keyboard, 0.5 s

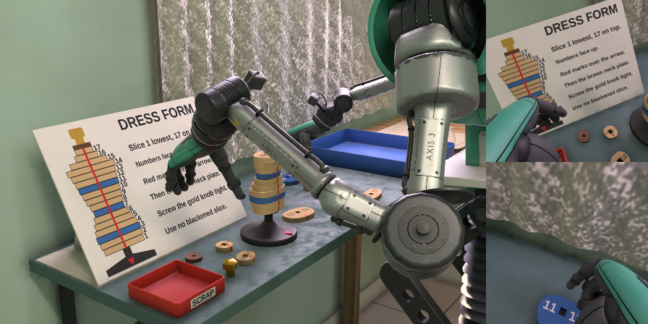R 115 452 1554, -25 92 -30, -75 2 66, 48, tips 15 4 124, 15 89 126, 7 44 74, -10 41 66, -21 39 60. L -60 323 996, 24 92 30, 79 0 -62, 96, tips 15 12 123, 21 -106 124, 4 -106 125, -13 -107 122, -28 -104 102. Camera 496, -1 27 96, 100 2 0

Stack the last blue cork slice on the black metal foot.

R> f7 w2
